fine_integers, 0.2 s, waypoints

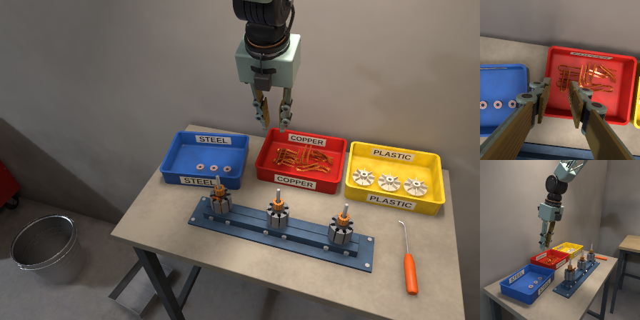R 912 -378 161, 22 -7 -97, -30 -95 0, 33. Base. Camera 212 -343 701, 72 6 -69, 3 -100 -6
91176,-37805,16081,30465,-4681,3544,3345,0,0,0

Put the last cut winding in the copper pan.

86662,-34816,18482,30686,-4728,2622,3346,-1,22,1
